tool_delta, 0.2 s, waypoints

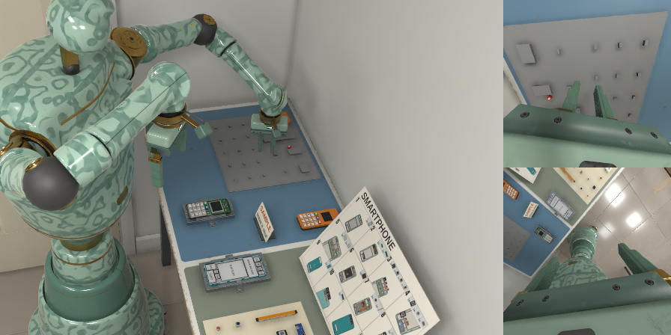R -105 955 998, -1 100 0, -31 0 -95, 110. L 147 1400 1555, -1 100 0, -100 -1 3, 27. Base. Camera 1465, 5 69 72, 100 -7 0

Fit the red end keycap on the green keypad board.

R500500500 L466470500501500449500 B500500500
